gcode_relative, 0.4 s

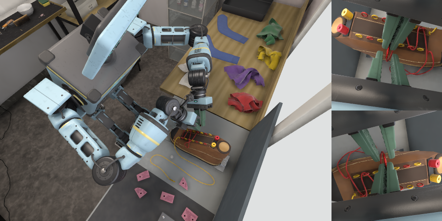R 579 21 161, 57 24 -78, 81 1 59, 3. L 583 54 155, 47 -60 -65, -81 -1 -58, 17. Base. Camera 652 -301 876, -29 40 -87, 84 54 -4

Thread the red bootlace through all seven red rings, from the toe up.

T1 G91 G1 X0.0 Y0.3 Z0.0 A0.0 B0.0 C0.0 S0.0
T2 G91 G1 X0.0 Y0.0 Z0.0 A0.0 B0.0 C0.0 S0.0
